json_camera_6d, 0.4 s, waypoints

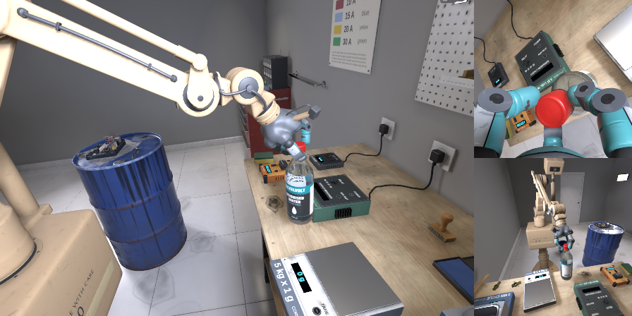R 155 -27 606, 65 58 48, -64 77 -6, 32, tips 0 -27 118, 25 14 119, -21 12 119. Camera 571, -10 -89 -45
{"arm": {"position": [0.155, -0.027, 0.606], "rotation": [0.404, 0.266, -0.875, -0.639, 0.766, -0.062], "gripper": 0.032, "thumb": [0.000, -0.027, 0.118], "index": [0.025, 0.014, 0.119], "middle": [-0.021, 0.012, 0.119]}}

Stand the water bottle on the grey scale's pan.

{"arm": {"position": [0.179, -0.014, 0.525], "rotation": [0.305, 0.295, -0.905, -0.674, 0.738, 0.013], "gripper": 0.017, "thumb": [0.000, -0.022, 0.115], "index": [0.011, 0.009, 0.110], "middle": [-0.007, 0.007, 0.109]}}
